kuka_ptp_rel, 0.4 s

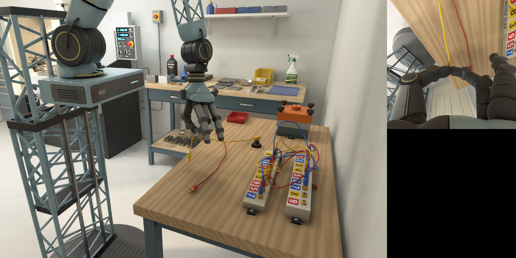R joints -8 28 7 140 -49 17 95, 471 58 1018, 5 -15 -99, 84 -53 13, 0, tips 0 -15 158, 30 94 177, 0 5 162, -30 94 177. Torso joints 670. Base. Camera 752 -766 1350, -31 88 -35, 94 33 0

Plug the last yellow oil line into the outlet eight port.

PTP_REL {A1 -8.28, A2 7.36, A3 -7.60, A4 -2.29, A5 -7.03, A6 -5.68, A7 9.50}
SET_thumb({thumb_x 0.0, thumb_y 3.2, thumb_z -2.1})
SET_middle({middle_x 0.0, middle_y -4.0, middle_z -3.0})
